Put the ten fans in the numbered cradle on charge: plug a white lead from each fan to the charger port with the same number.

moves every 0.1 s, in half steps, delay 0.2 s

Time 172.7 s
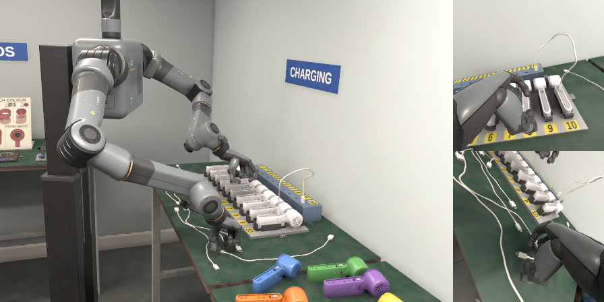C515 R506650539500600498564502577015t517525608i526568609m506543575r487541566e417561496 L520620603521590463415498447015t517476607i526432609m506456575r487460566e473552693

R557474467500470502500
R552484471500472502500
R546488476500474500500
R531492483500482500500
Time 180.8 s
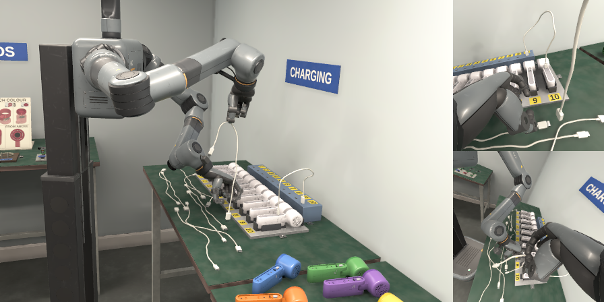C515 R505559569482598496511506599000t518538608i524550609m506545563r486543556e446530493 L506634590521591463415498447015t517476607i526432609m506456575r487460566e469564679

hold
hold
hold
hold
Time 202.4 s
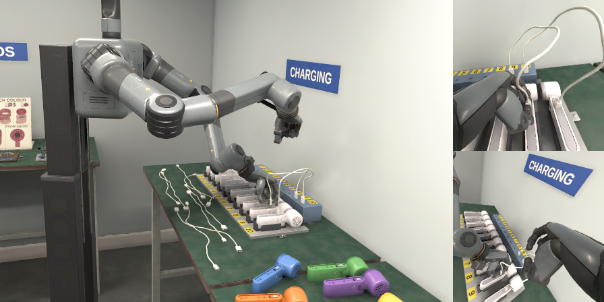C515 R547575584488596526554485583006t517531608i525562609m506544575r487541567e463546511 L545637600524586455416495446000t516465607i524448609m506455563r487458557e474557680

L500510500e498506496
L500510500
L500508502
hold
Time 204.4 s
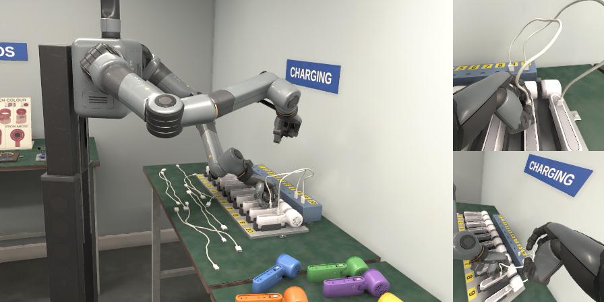C515 R547575584488596525554485583006t517531608i525562609m506544575r487541567e463546511 L545640600527584453417496445000t517465607i524448608m506455563r486457556e470563680

R500500500
hold
R498502498500498500500t500498500i500502500 Lt503488495i499511492
R487512491498490500500 Lt501496499i500504498
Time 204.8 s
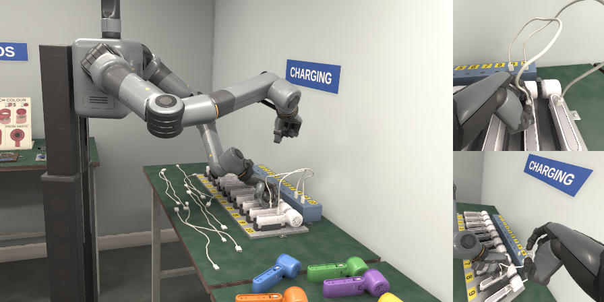C515 R547575584488596525554485583006t517531608i525562609m506544575r487541567e463546511 L545640600526584453417495445000t517465607i524448609m506455563r486457556e470563680

R472524480496482498500 L500500500t500501500i500499500
R455536470496474496500 Lt500502500
R443544463494466497500 L498500502t500502500i500498500
R438548459494464497500 L493488515t500503500i500497500
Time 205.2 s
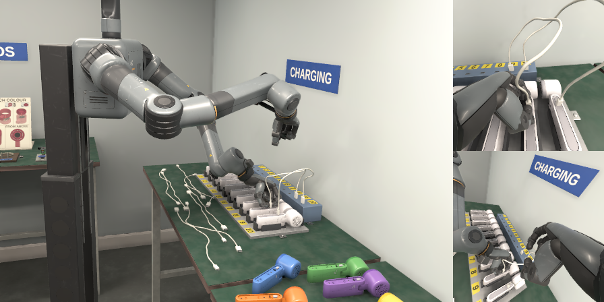C515 R543579581487597522546486588009t517529608i526564609m506544575r487541567e460547509 L545640600526584453417495445000t517466607i524447609m506455563r486457556e470562680

R440548461494464497500 L486474529t500506500i501492500m500500502r500501502e501482540
R441548463494462497500 L469462539t500510500i501486500m500501506r500501505e499476558
R441550463494462495500 L447456537502500502500m500502507r500501505e492476565
R441552463495464494500 L426456523t501504500m500501507r500501505e487482555
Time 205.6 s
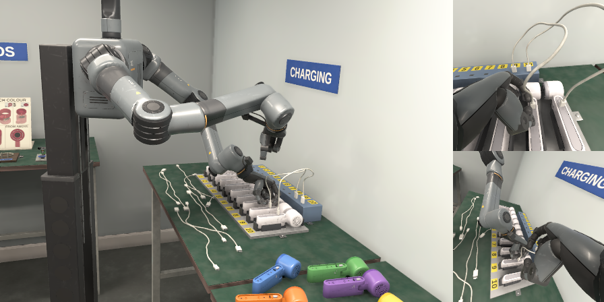C515 R532588573485598515524489596009t517529608i526564609m506544575r487541567e455549505 L544638603526585453417495445003t517469607i525444609m506455564r486457557e470561685

R442552461495464494500 L414460503504502502500m500500506r500501505e486490541
R442556461495464494500 L409464496t500499500r500501505e487496531
R442558461495464494500 L409464498504502502500e486498527
R445558463495462494500 L417464515506502501500e485492533
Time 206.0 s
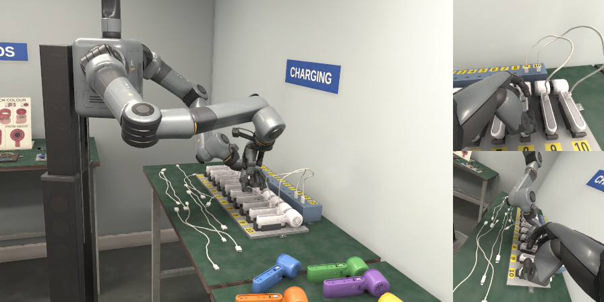C515 R517601563487599507493492599009t517529608i526564609m506544575r487541567e447551501 L527627608525586455416495445016t518476607i526432609m506457573r487459564e467557698

R445560465497462494500 L433468536506502503500e482484542
R447562466497464494500 L473482555506502503500e484474546
R449566466497464492500 L508494564508502503500e486468543
R451572468499464492500 L518500549508502503500e492474527
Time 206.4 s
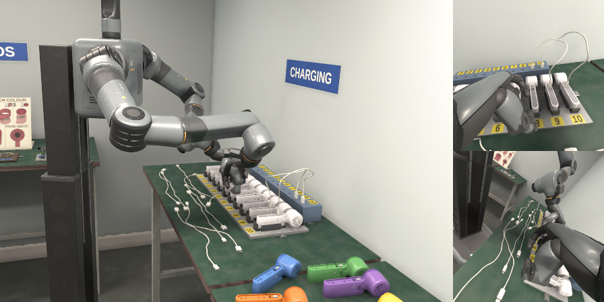C515 R507612556490599502469495595009t517529608i526564609m506544575r487541567e443552499 L512621612523587457416496446015t517476607i526432609m506457574r487459566e465555705

R455576470499464492500 L514500527508500503500
R462582475499466494500
R470580481499470494500 L502500502
R483562487499478494500
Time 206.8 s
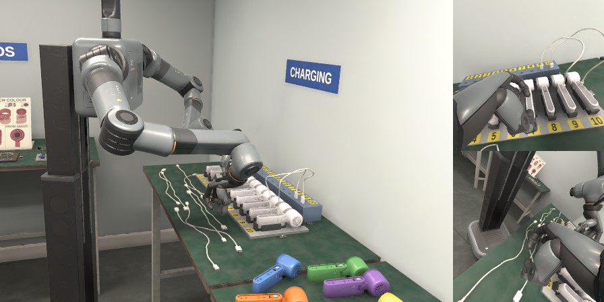C515 R495630548496600499441499581009t517529608i526564609m506544575r487541567e438556499 L514620623521590463416498447015t517476607i526432609m506456574r487459566e463550711

R494540495500488496500
R498520500500494498500
hold
R500500500
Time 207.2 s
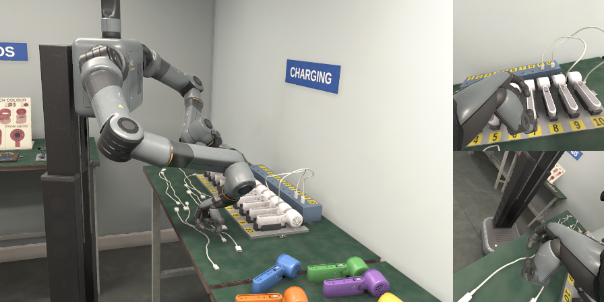C515 R492642545500600499430501572009t517529608i526564609m506544575r487541567e438559501 L514620623521591463416498446015t517476607i526432609m506456574r487459566e463550711

hold
R500502502t500501500
R499510514i500499500
R500518528500498500500
R501528538500496500500
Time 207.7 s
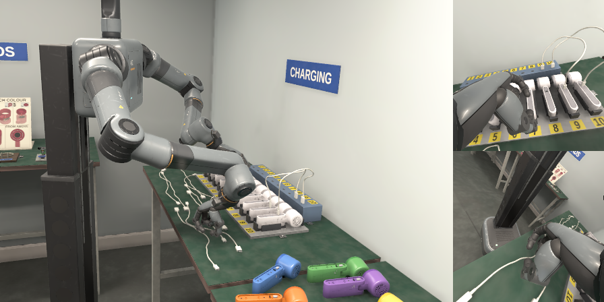C515 R492642546500600499430501571009t517529608i526564609m506544575r487541567e438560502 L514620623521591463416498446015t517476607i526432609m506456574r487459566e463550711

R503534540500496500500
R501536534500496498500
R500534524
R499532514500498500500
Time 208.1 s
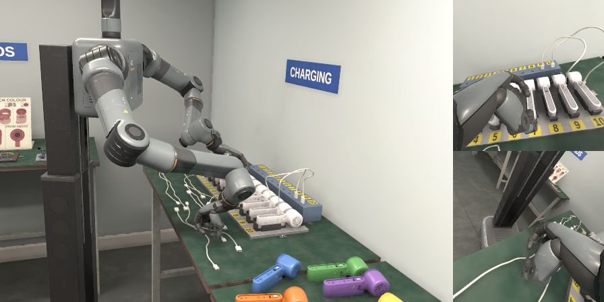C515 R492649554500600499428501570008t518530608i525563609m506544575r487541567e441565507 L514620623521591463416498446015t517476607i526432609m506456574r487459566e463550711

R501524508
R500516504
R500512500
hold
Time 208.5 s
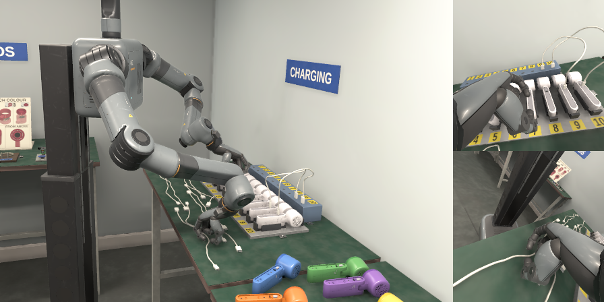C515 R492655557500600499427501569008t518530608i525563609m506544575r487541567e442567511 L514620623521591463416498446015t517476607i526432609m506456574r487459566e463550711

Rt500499500
Rt500501499i500498499m500500499r500500499 L500500500
Rt500503499i500496499m500500497r500500497
Rt500505498i499495498
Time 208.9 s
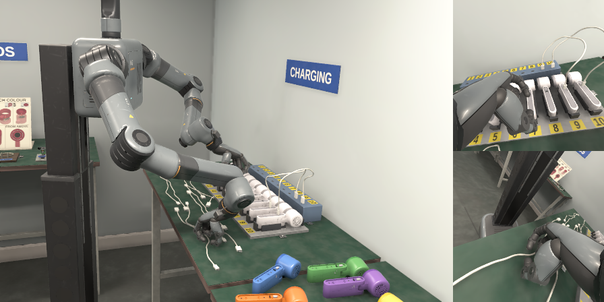C515 R492656557500600499427501569007t518530607i525563608m506544575r487541567e442568511 L514620623521590463416498446015t517476607i526432609m506456574r487459566e463550711

R500504498t501509497i499491497m500500497r500500497
R500504498t502513495i499488494m500500497r500500497
R500502498t501512496i499490495m500500497r500500497
Rt501510497i499492497m500500497r500500497
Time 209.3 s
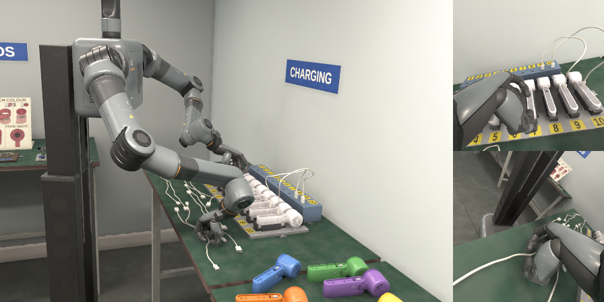C515 R492656556500600499427501569000t518536604i525556606m506544571r487541563e442568511 L514620623521591463416498446015t517476607i526432609m506456574r487459566e463550711

Rt501509497i499493498m500500497r500500497
Rt501510496i499492497m500500497
Rt501511495i499491496m500500497r500501497
Rt501512494i499490495m500500497
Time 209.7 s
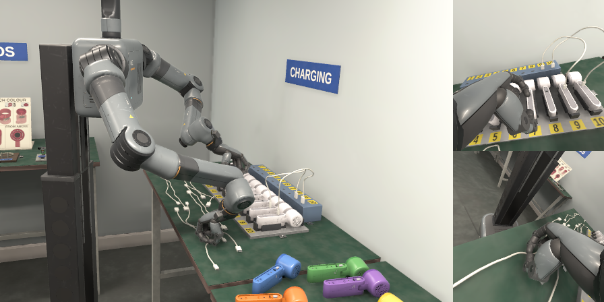C515 R492656556500600499427501569000t519540605i524552605m506544568r487541560e442568511 L514620623521591463416498446015t517476607i526432609m506456574r487459566e463550711

R500504500
Rm500501498r500501499
R500502500t501513493i499489494 L500500500
R500484502498508500500r500501499 L498500504
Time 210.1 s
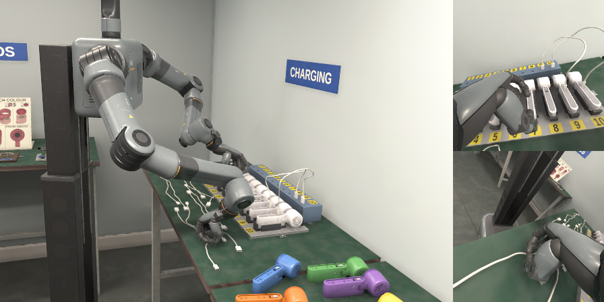C515 R492656556500600499427501569000t519541606i524551606m506544564r487542557e442568511 L514620623521590463416498446015t517476607i526432609m506456574r487459566e463550711

R503460506496516500500 L499500510
R507436513496524502500t503513494i499488493 L495500516
R510422523496532502500e493474470 L490500525
R510434523496528502500i499488492 L490500523
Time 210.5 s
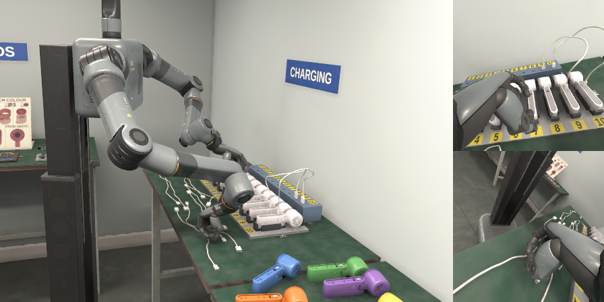C515 R493648558499600497435502576000t516542605i524550607m506545563r486543556e440565507 L514620625521591463416498446015t517476607i526432609m506456574r487459566e462549712

R505466514498514502500t504513493i499487492 L495500512
Ri499487491
hold
R500500500t503510495i499490494m500500498r500501499
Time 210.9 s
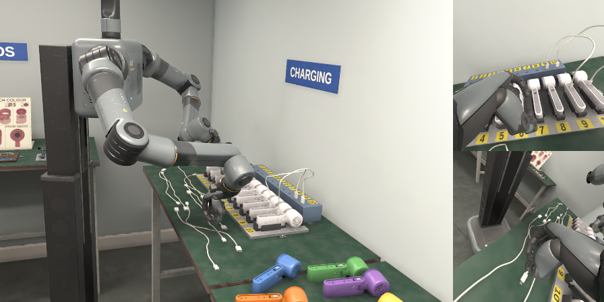C515 R494639561498600495445503584000t516543606i524549608m506545563r486543556e440562504 L512620628521590463416498446015t517476607i526432609m506456574r487459566e460548715

Rt503505498i500495497r500501498
Rt502500500i500500499m500501497r500501498
R500500500t501499500i500501500m500500502r500499501
Rm500499504r500499504
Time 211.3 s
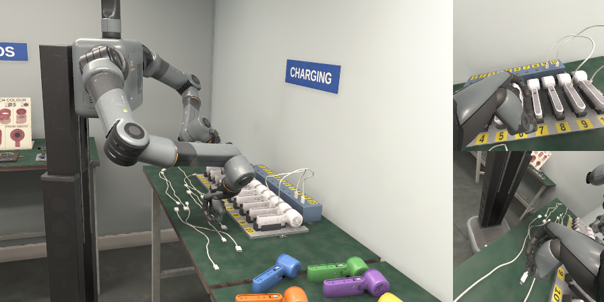C515 R494639561498600495445503584000t515542607i524550608m506545562r486544555e440562504 L512620628521591463416498446015t517476607i526432609m506456574r487459566e460548715

R499502510500496500500t500498499i500502500m500499505r500498505 L495500512
R498504528500488500500t501493501i501508501m500500506r500499505 L487500533
R495506553502480498500t500488501i501513501m500500506r500499505 L479500560
R494506573502472498500t500488501i501512501m500500506r500499506 L471500581e451460557
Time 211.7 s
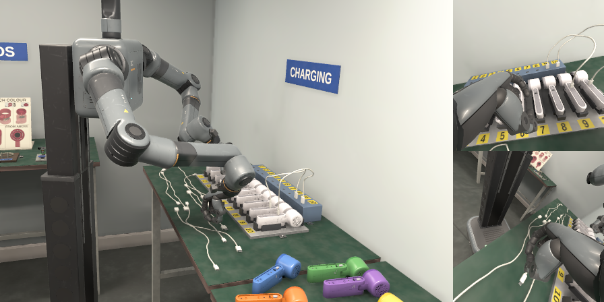C515 R494640563498600495442502581000t516539607i525553608m506545566r487542559e441563506 L511620631521591463416498447015t517476607i526432609m506456574r487459566e458547718

R493508583502468498500m500500505r500499505 L466500593e443448559
R493508583502466498500t501497500m500499505r500499504 L466502593e437448556
R493510577504468500500m500499503 L469500587e436446550
R496508569504472500500i500499500 L471500579e443452535
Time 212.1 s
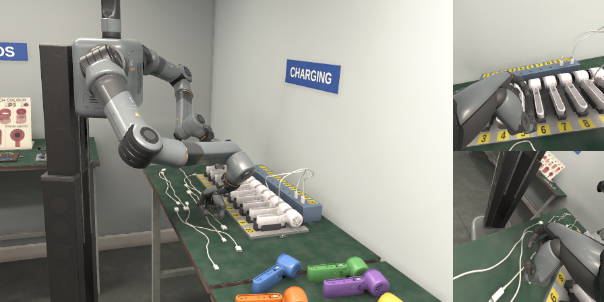C515 R493642580500600497425502566011t516528608i526565610m506544573r487540566e449567516 L504620650521590463416498446015t517476607i526432609m506456574r487459566e446537730

R497506552502478500500t500501500 L477500560e456462524
R495504537502486500500 L485500539e469472517
R498502518t500501500 L492500521e485486507
R499500506500498500500 Le498494500
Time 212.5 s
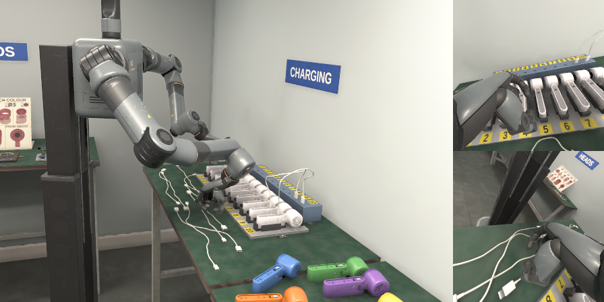C515 R492643592500600498415501553009t517528608i526564609m506544575r487540567e455570525 L499620663521590463416498446015t517476607i526432609m506456574r487459566e436529735

hold
hold
R500518500
R498534502502502498500
